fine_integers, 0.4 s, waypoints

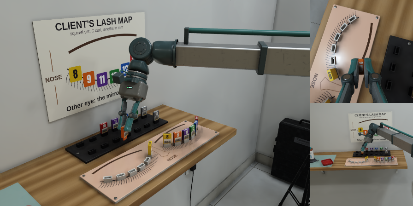R 780 572 96, -16 50 -85, 95 31 1, 8. Camera 215 1049 461, 63 -68 -37, -73 -68 -1
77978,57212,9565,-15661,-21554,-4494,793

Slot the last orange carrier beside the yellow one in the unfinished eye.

70531,56246,7134,-14714,-22034,-4132,7
